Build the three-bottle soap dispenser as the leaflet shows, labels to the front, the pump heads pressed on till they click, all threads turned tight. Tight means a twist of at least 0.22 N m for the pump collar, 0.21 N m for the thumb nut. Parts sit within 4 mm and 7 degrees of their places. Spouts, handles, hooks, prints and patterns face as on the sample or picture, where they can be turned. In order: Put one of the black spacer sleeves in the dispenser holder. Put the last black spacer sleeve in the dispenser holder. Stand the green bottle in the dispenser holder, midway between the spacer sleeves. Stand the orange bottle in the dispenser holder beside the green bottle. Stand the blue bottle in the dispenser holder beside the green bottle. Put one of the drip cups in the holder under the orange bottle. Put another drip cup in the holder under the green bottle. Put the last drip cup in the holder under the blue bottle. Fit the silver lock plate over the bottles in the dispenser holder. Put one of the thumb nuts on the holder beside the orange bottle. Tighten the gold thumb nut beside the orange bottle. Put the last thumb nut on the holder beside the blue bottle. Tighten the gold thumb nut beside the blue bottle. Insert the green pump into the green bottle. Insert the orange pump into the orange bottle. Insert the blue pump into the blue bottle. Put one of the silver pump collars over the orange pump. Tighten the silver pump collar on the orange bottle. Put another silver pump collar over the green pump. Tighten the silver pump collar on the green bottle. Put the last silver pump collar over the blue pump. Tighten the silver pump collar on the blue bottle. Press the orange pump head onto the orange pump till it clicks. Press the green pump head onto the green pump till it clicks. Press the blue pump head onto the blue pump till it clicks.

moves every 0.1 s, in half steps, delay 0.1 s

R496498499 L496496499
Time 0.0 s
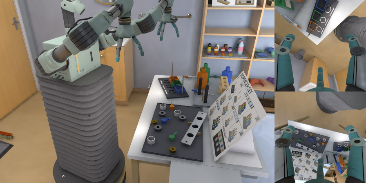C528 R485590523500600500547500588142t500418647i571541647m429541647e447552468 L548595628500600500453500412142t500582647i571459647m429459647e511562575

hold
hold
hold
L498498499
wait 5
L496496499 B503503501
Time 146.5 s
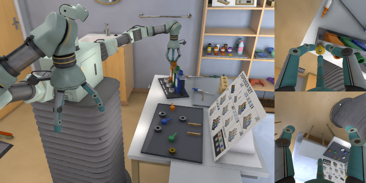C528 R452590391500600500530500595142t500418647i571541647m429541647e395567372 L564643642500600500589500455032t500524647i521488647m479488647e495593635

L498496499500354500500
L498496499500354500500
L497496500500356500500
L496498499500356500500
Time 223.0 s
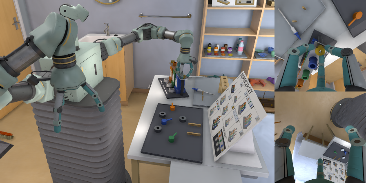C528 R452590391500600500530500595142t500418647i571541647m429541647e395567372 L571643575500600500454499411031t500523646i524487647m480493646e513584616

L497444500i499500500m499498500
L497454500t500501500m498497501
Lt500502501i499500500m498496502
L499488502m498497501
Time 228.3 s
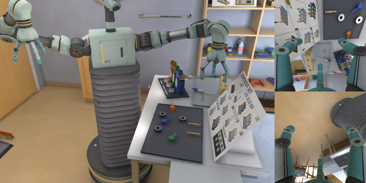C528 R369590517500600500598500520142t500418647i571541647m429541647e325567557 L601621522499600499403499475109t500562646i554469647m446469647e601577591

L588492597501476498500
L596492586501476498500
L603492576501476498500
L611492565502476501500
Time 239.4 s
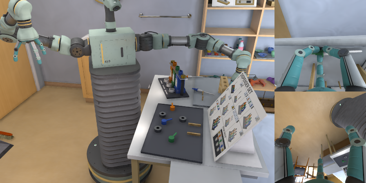C528 R370590517500600500598500520142t500418647i571541647m429541647e325567557 L658675569500600501527501404015t500517646i510495645m485490647e604600612

L496412502i496498499m509510495
L496396502
L497392500
L497410500
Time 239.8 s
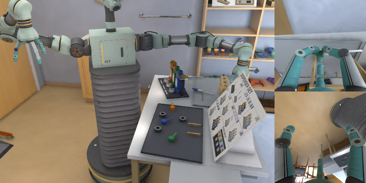C528 R370590517500600500598500520142t500418647i571541647m429541647e325567557 L658660569500600500527500404015t500517646i510495645m484490648e604598615

L497434500i496498499m510511494
L497464500
L499482502
hold
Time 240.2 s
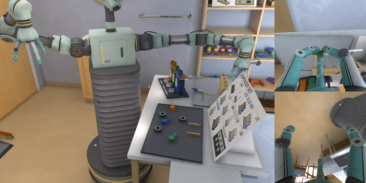C528 R370590517500600500598500520142t500418647i571541647m429541647e325567557 L658652569500600500527500404015t500517646i510495645m484490648e604597614

hold
hold
B499500504
B495499517
B490498535
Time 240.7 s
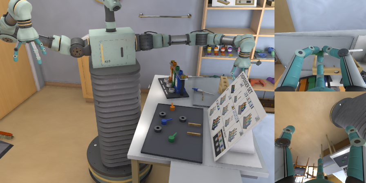C528 R370590516500600500598500521142t500418647i571541647m429541647e326567556 L658651571500600500528500404015t500517646i510495645m484490648e604597617

B486496551
B483495562
B482495567
B482496566
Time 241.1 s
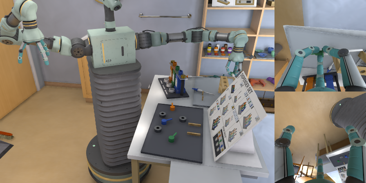C528 R382590510500600500594500535142t500418647i571541647m429541647e333567541 L659652607500600500542500409015t500517646i510495645m484490648e597597647

B484496558
B488497545
Li497498499m511510493 B493498528
B497499513
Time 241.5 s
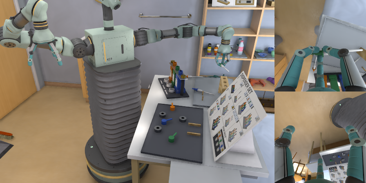C528 R394590505500600500587500549142t500418647i571541647m429541647e341567529 L653651643500600500555500417015t500517646i510495645m484490648e588597670

B498500512
B496502525
B494504542
B491504555
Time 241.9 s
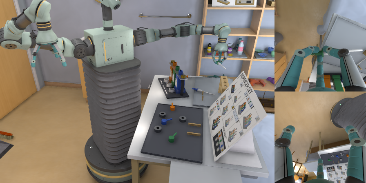C528 R400590502500600501584500554142t500418647i571541647m429541647e346567523 L651651655500600501560501420015t500517646i510495645m484490647e583597681

B490505565
B488505572
B488505575
B488505574
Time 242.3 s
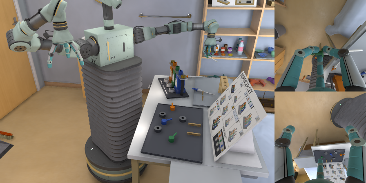C528 R422590500500600500573500569142t500418647i571541647m429541647e366567510 L639652698500600500574500433015t500517646i510495645m484490647e567597711

B490505569
B491505561
B492504550
B494503536
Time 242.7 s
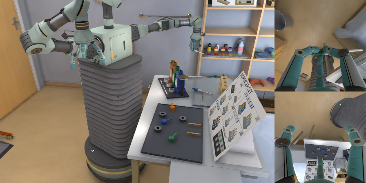C528 R444590502500600500558500581142t500418647i571541647m429541647e386567500 L620652736500600500585500448015t500517646i510495645m484490647e548597734

B497501520
Li498499500m511509494
hold
hold
